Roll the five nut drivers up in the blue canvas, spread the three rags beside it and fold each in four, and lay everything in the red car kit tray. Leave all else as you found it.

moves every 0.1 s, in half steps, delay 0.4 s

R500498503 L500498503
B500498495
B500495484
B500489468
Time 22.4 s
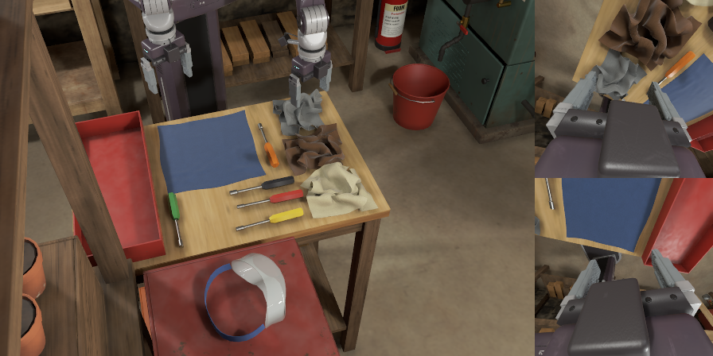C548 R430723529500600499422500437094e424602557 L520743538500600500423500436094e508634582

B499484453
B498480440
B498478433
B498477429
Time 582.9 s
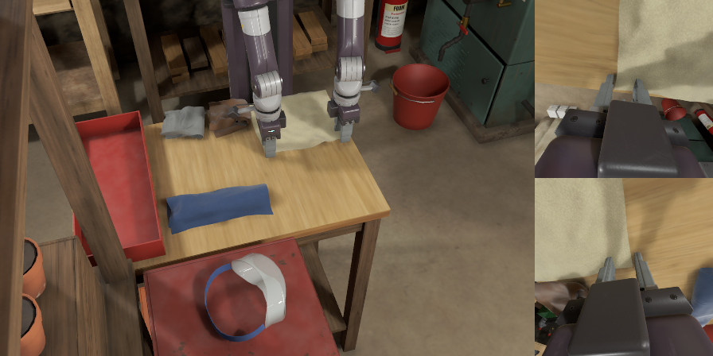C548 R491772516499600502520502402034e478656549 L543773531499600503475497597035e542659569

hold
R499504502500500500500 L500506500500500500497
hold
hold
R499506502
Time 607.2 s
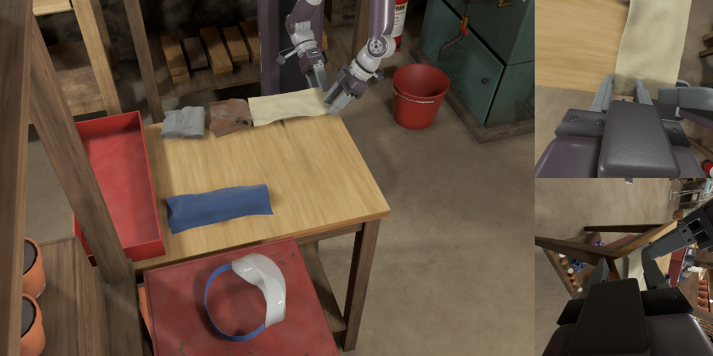C548 R533774578531557424522418447060e529675610 L536771558444582489476496597039e569671609

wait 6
L499502502503500500500
hold
L499500502500500500496
L499502504
hold
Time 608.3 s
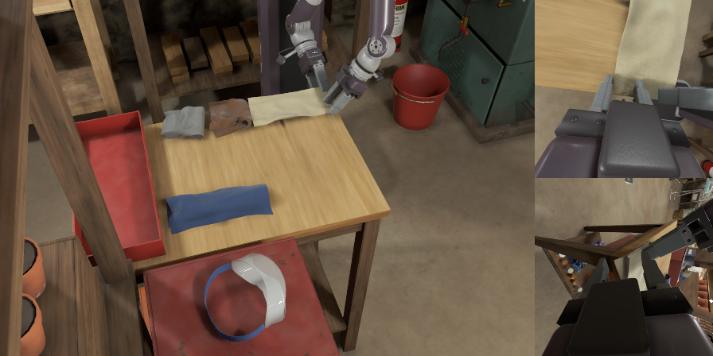C548 R533774578531557424522418447060e529675610 L536771558443582489476496597039e569671609

hold
L499502504500500500495
hold
L498502506500500500495
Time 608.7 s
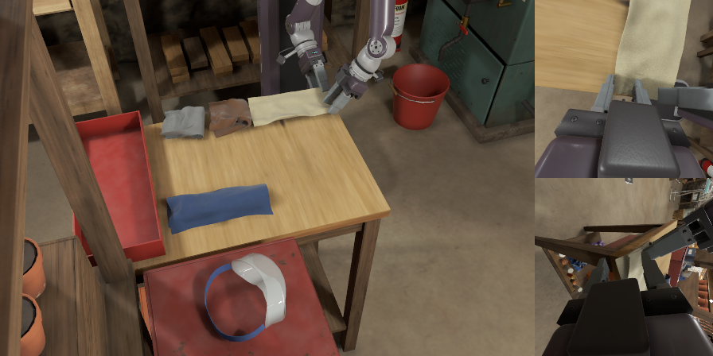C548 R533774578531557424522418447060e529675610 L536771559443582490476495597035e569671609

L498502509
L497502510500500500495
L498502512
L498502512501500498495
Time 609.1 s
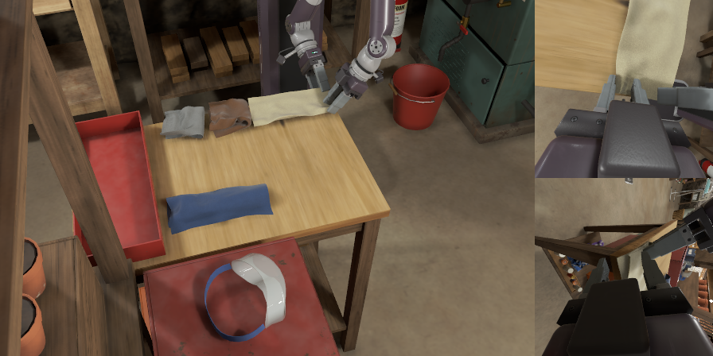C548 R533774578531557424522418447060e529675610 L536771559443582490476495597025e569671609

L498502512
L497502510498500499495
L497502510
L497502510500500500497
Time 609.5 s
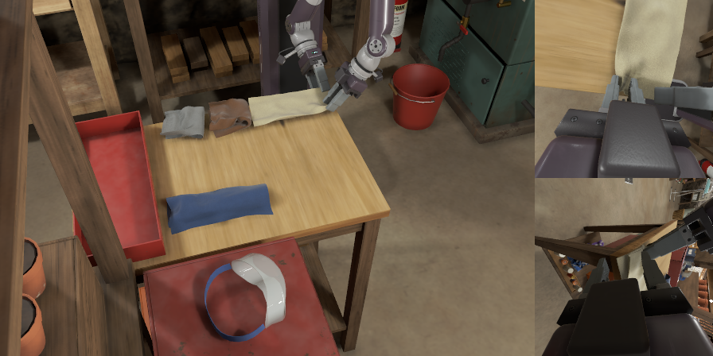C548 R533774578531557424522418447060e529675610 L535771560443582491476494597015e569670610

L498502509
L499502507500500500497
L499502507
hold
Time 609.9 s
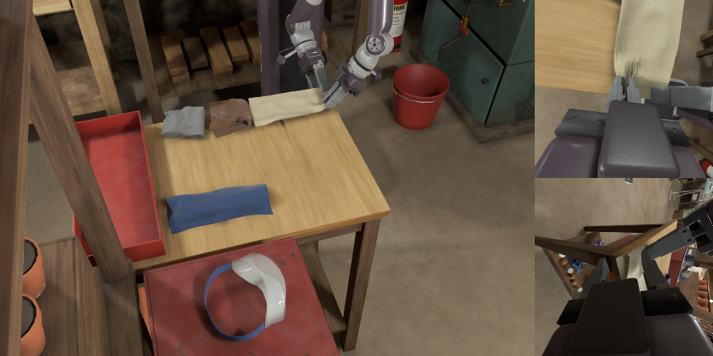C548 R533774578531557424522418447060e529675610 L535770562443582490476495597006e569669610

hold
L499504504501500498497
hold
L499502504
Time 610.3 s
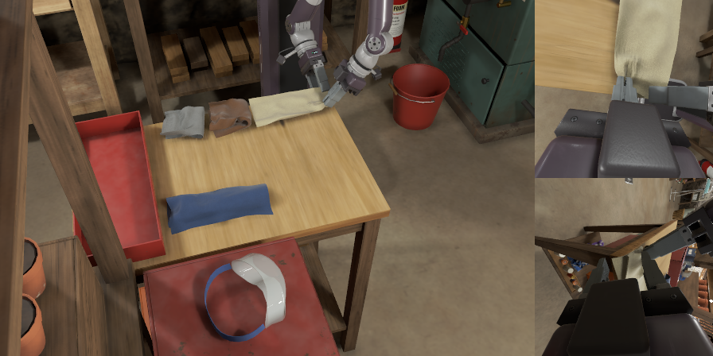C548 R533774578531557424522418447060e529675610 L535770562443582490476495597003e569669611

hold
hold
hold
R500494503500500500493
R500488503
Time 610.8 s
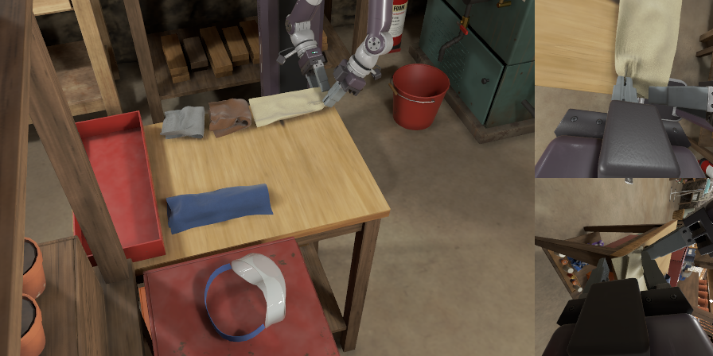C548 R533774578531557424522418447060e529675610 L535770562443582490476495597002e568669611

R500482503500500500493
R499482504
R499484504499500502492
R499484504
R499486504498500499492
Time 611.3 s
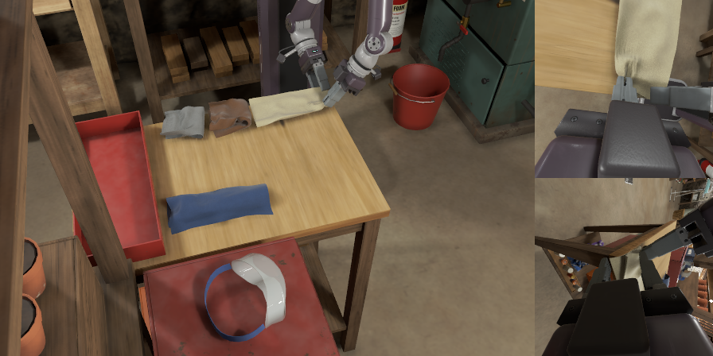C548 R534773578531558424522418447045e529674610 L535770562443582490476495597002e568669611

R499488502
R500490500500500500496
R500492497500500500492
R501496496
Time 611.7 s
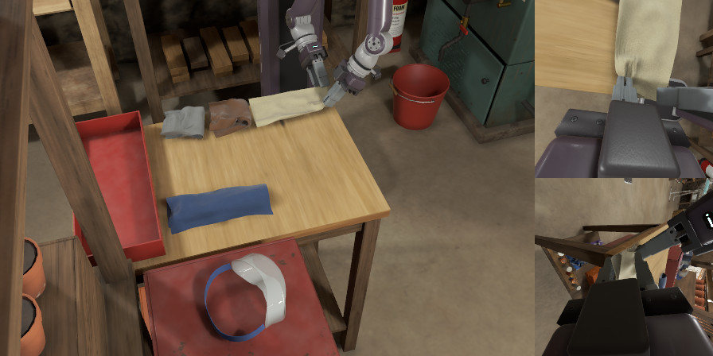C548 R533770579531557424522418447029e530671611 L535770562443582490476495597002e568669611

R501496493500500500496
R501498493
R501500493500500500496
R501502496
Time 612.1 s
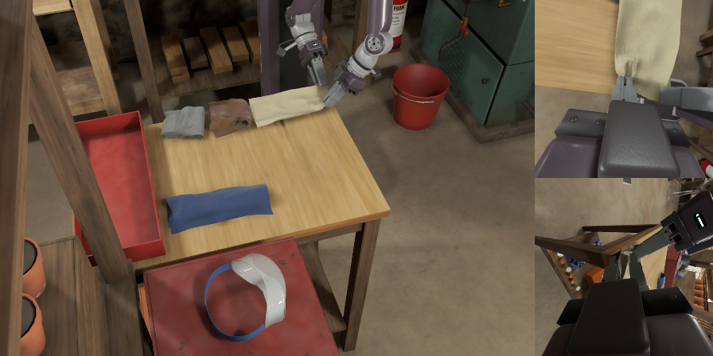C548 R533768578531557424522418447022e530669611 L535770562443582490476495597002e568669611

R500502497500500500495
R499504502
R499506504500500500497
R498504506
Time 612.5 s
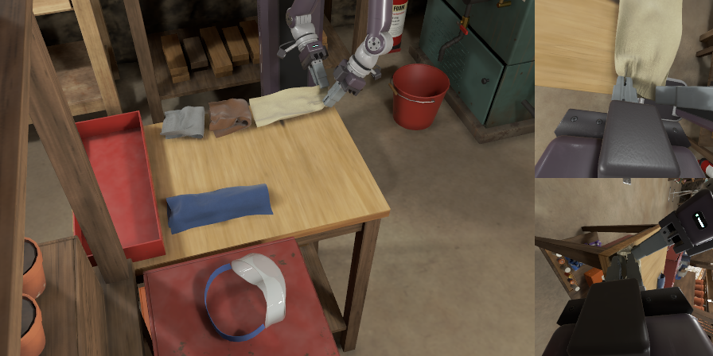C548 R534768576531557424522418447014e529669609 L535770562444582490476495597002e568669611

R499502504500500500497
hold
R499500502
hold
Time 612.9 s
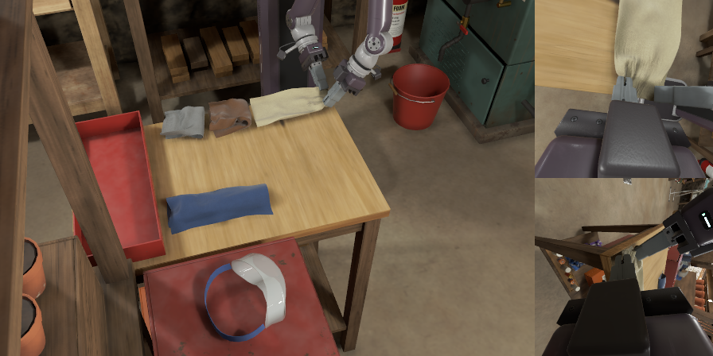C548 R534769577531557424522418447003e529670609 L535770562444582490476495597002e568669611

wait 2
R497494500501504496500 L499498504502494501500
R494490500502508488500 L497492503504490501500
R492486501503512484500 L496486502507486501500
R490482499504516483500 L494482500507484501500
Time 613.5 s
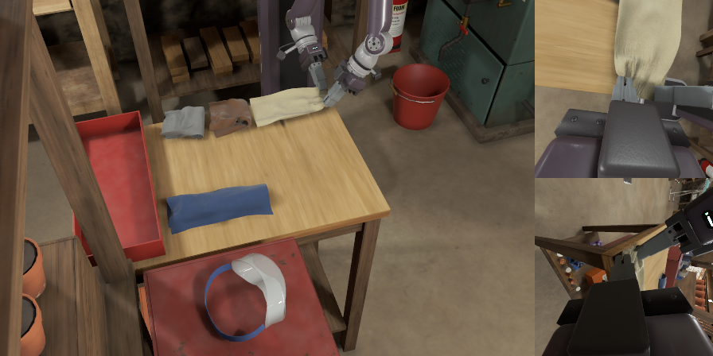C548 R534770577531557424522418447002e529670609 L535770562444582490476495597002e568669611

R488480498506516481500 L493480499509482502500
R488480498504516480500 L493478499509480502500
R488482498502518479500 L492480501510480503500
R488484498504518480500 L493482502512480502500
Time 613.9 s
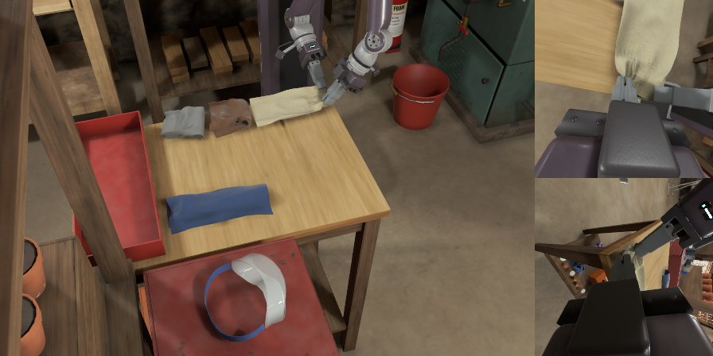C548 R532768577531556423511418444002e528670609 L534769563444582489468491594002e568667611

R488484498505516478500 L492482501513480503500
R486484498505516478500 L490484499512482505500
R483486499504516477500 L487484500512480505500
R484486497504516477500 L487484500515480504500
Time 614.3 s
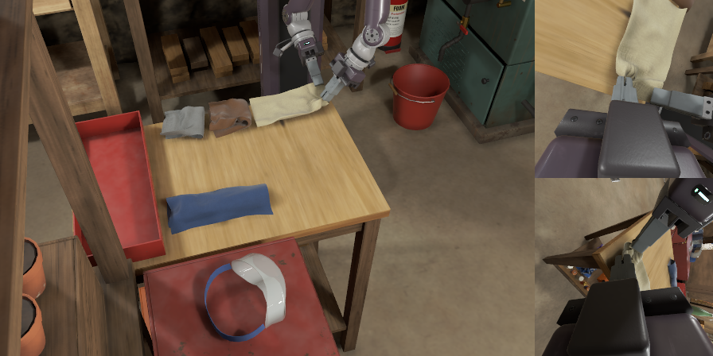C548 R530764576530554421491420441002e527667609 L533765562444582486455484588002e567662611

R484484497504516477500 L486484498515480504500
R481484497504518477500 L484486500513480506500
R483486496502518476500 L484486500513480506500
R483486496502516476500 L484486500513480506500
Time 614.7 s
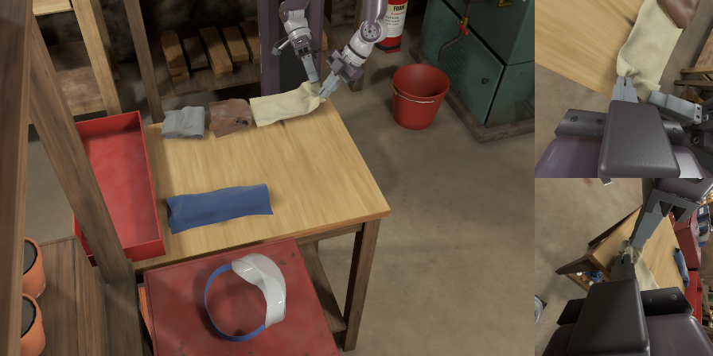C548 R527761575529553420472425440002e525665607 L530761562444582485443475578002e566659611

R484488497502514479500 L486486498512482505500
R486488498504514480500 L486488498512484505500
R486490498503512481500 L487490500510486503500
R488492498502510486500 L489490501507488504500
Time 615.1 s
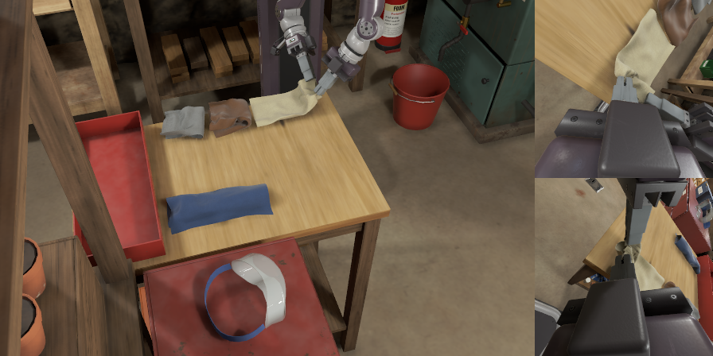C548 R523758574528550418451434443002e522665606 L527759561443581486434465566002e564657611

R490494499502508488500 L492492501506490502500
R494494500501506490500 L493494502506492502500
R497496500
hold
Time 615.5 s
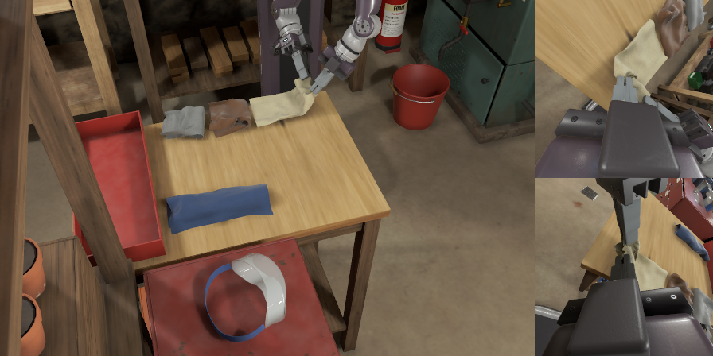C548 R520756573527548417437443447002e519664604 L524756561442580485428458555002e563655610

hold
R500498503
hold
hold
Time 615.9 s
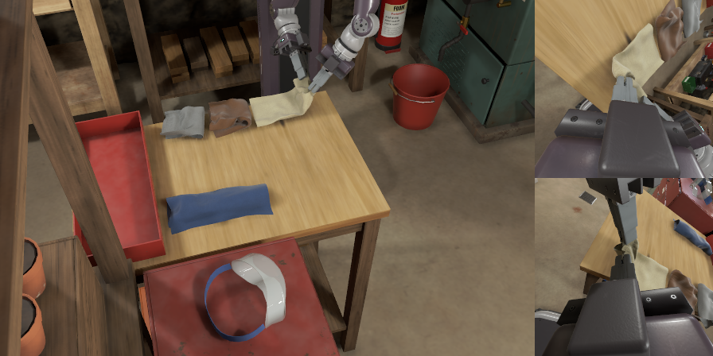C548 R519755573527547416433447449002e518664603 L523756561442580485426455550002e562654610

hold
R500498503
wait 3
R497496500501504496500 L497496500503496503500
R494494500502508491500 L494494500506490502500
R490494499503510487500 L493494499509486502500
R486494498503510484500 L488492498510484503500
R484494497504512480500 L487492497513482506500
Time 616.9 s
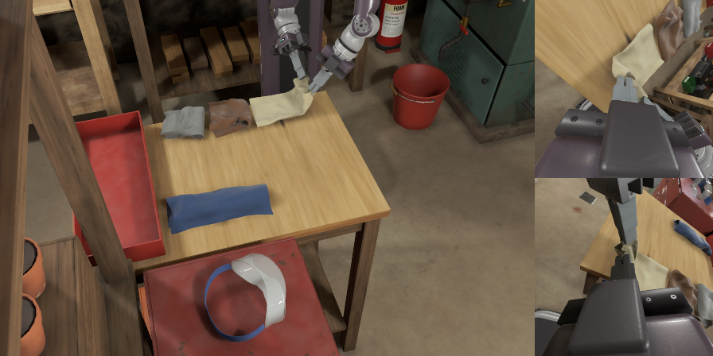C548 R519755573527547416433447449002e518664603 L523756561442580485426455550002e562654610

R483494499504514477500 L486492498515480504500
R481492497504514477500 L486492498516478506500
R481492497505516475500 L485492496516478506500
R481494497505516475500 L484492497519478506500
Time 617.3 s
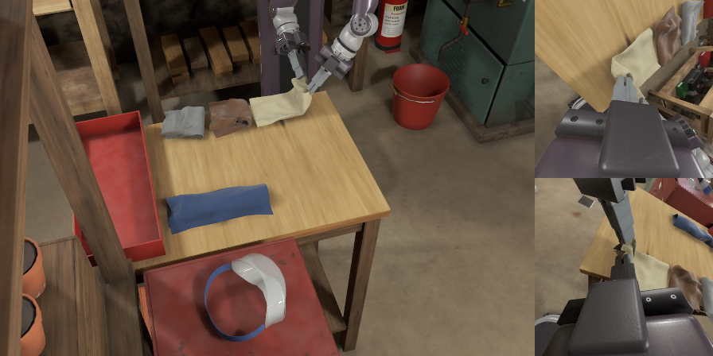C548 R517754573526546415425454452002e516664603 L522755560441580485423451540002e561653610

R481494497505516475500 L483492496517476504500
R480494496506516474500 L483494496517476504500
R480496496506516474500 L483494496516476506500
R481496497505514475500 L484494497516476506500
